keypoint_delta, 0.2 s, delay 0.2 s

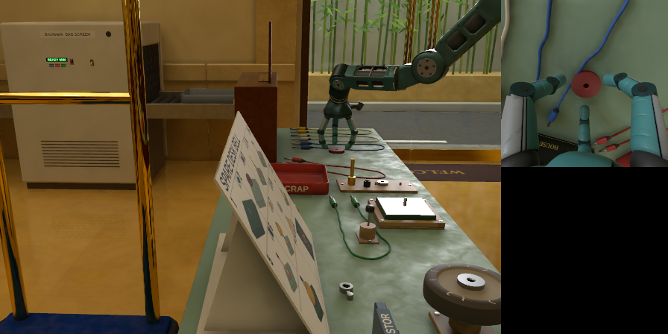R 288 414 1612, 0 100 1, -7 1 -100, 66, tips 0 -41 152, 36 21 152, -36 21 153. Base. Camera 1323, 0 29 96, 100 0 0

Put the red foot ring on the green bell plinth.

R502516499500500504499500495t500500500i500500500m500500499
